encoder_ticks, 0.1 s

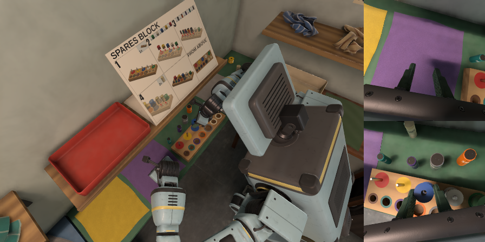R joints 125 20 -80 108 -110 90 67, 529 -7 89, 39 14 -91, 34 -94 0, 37. L joints 140 68 -100 122 73 -71 -126, 547 306 83, 50 -5 -86, -8 -100 1, 38. Torso joints 267. Base. Camera 235 456 969, 35 -41 -84, -82 -57 -6
3467,2276,1143,3282,791,3076,2808,37,3644,2816,913,3437,2882,1245,609,38,267,0,0,2048

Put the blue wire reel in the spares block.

3461,2277,1138,3284,783,3072,2810,26,3644,2816,913,3437,2882,1245,609,38,267,0,0,2048
